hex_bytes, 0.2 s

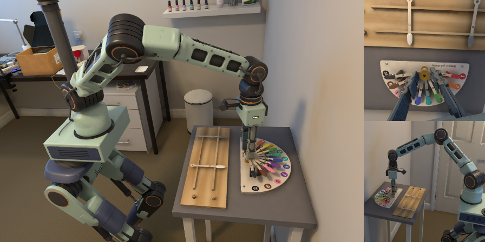R 168 582 704, -1 100 -1, -13 0 99, 35. Base. Camera 648, -5 54 84, 100 10 0

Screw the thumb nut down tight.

8027F77F77FA7FC780BED800800800
